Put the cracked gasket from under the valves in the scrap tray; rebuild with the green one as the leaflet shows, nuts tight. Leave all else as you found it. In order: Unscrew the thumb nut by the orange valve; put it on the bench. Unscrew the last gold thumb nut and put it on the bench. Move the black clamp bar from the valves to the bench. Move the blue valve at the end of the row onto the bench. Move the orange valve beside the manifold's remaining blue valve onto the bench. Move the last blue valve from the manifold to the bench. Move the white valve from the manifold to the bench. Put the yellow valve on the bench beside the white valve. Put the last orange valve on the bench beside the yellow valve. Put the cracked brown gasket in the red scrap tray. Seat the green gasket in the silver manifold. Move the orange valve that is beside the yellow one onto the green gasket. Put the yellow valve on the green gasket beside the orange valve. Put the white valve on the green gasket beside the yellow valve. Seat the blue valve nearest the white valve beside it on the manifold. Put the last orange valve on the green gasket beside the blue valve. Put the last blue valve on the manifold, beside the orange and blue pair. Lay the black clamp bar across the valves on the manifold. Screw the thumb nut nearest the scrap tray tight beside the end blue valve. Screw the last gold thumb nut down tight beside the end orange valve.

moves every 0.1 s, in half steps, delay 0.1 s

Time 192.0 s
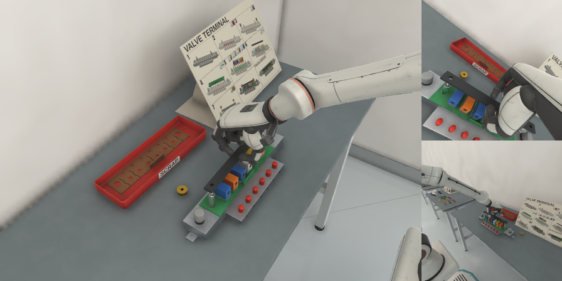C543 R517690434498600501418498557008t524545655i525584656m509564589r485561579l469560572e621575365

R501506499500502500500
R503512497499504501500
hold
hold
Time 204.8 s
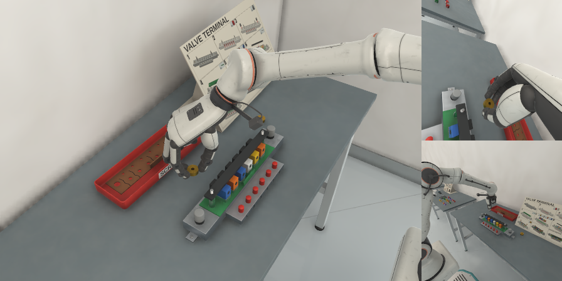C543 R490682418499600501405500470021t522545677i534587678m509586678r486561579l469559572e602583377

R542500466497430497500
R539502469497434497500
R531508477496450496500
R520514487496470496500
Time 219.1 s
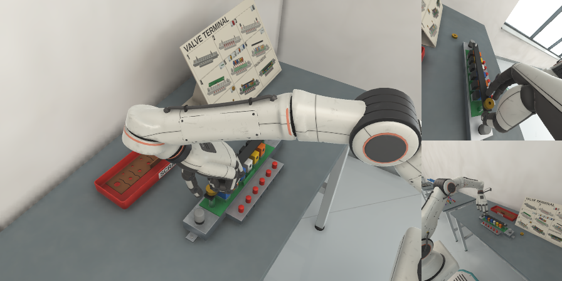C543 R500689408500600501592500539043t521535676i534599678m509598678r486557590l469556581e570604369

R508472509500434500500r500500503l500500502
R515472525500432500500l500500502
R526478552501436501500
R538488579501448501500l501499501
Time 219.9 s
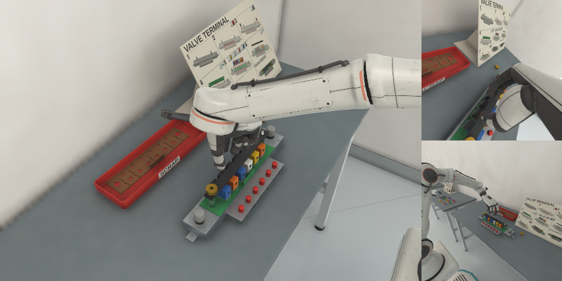C543 R511683432500600499532501595042t521535676i534598678m509598678r486557594l470555584e595584367

R550496601504458502500
R550496601503458503500
R551496603503458503500
R550496601504458502500
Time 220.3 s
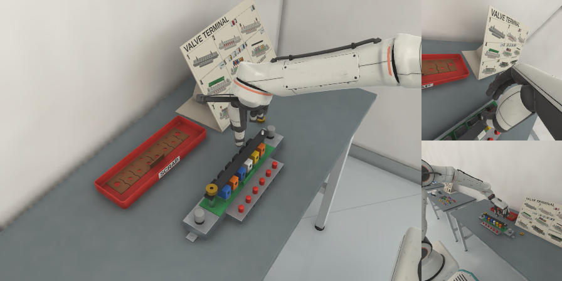C543 R521683454500600498500502600042t521535676i534598678m509598678r486557594l470555584e606580371

R548496600504458502500
R546496597501460501500
R543496591503464503500
R539496581503468503500
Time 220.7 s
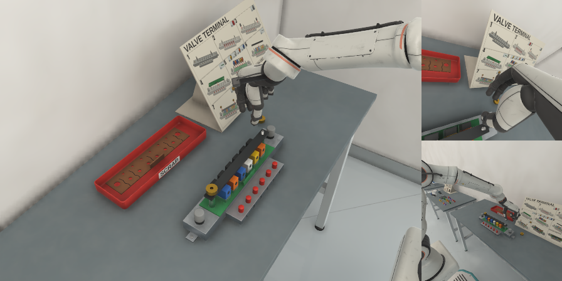C543 R530683475501600498469502595042t521535676i534598678m509598678r486557594l470555584e612579377

R534496569504472502500
R531498564504476502500
R530506556501476501500
R526512549501474501500
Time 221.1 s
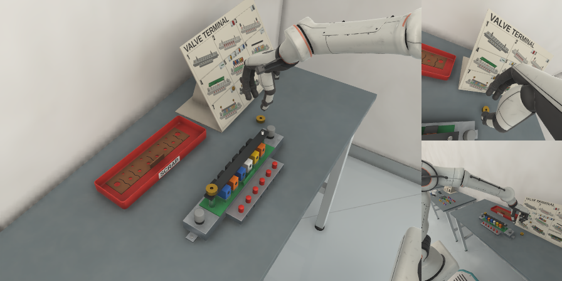C543 R536683489501600499449501586042t521535676i534598678m509598678r486557594l470555584e614581384

R522524542501472501500
R518536535501472501500
R513552526500470503500
R508568514500468503500
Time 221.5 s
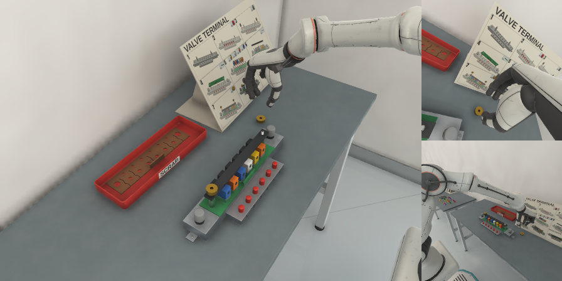C543 R540690498501600500432501573042t521535676i534598678m509598678r486557594l470555584e613585393

R505570506501472501500
R503560500501478501500
R503538500500486503500
R501516499500494503500
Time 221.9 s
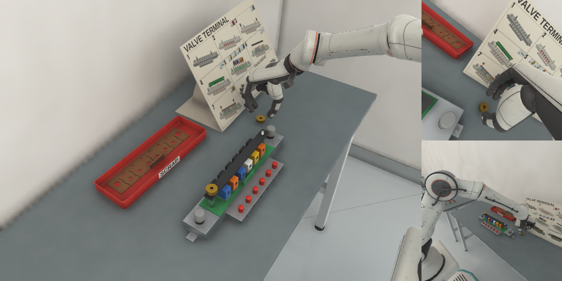C543 R541704499501600500419501558042t521535676i534598678m509598678r486557594l470555584e612591402

hold
hold
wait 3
R502498496
hold
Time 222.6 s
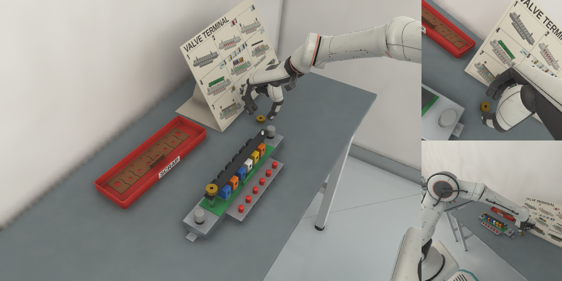C543 R541705499500600500418500557042t521535676i534598678m509598678r486557594l470555584e612592403

hold
hold
R500512500
R501524501
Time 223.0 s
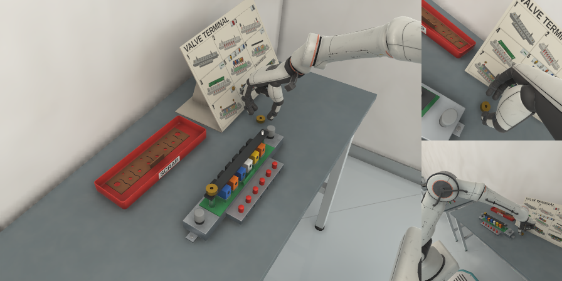C543 R541705499500600500418500557042t521535676i534598678m509598678r486557594l470555584e612592403

R503530500
R503522500
R503512497
R500502497501500499500
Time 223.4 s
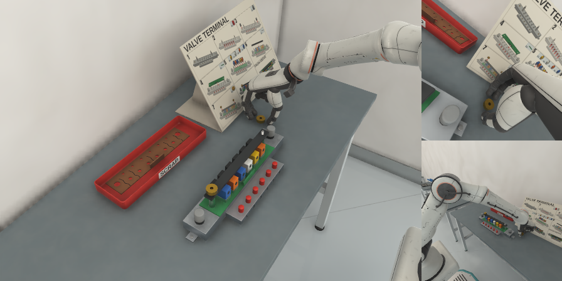C543 R541711500500600500418500557042t521535676i534598678m509598678r486557594l470555584e611594405

R500498497
hold
Rt500502500i500497500m500498500
R501498499t500504500i500495500m500496500
Ri500495500
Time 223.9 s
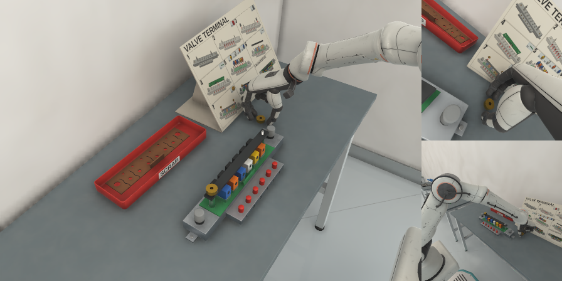C543 R541711499500600500418500557042t521535676i534598678m509598678r486557594l470555584e611594405

Rt500504500i500495500m500496500
Rt500503500i500495500m500496500
Rt500503500i500494500m500496500
Rt500503500i500494500m500496500
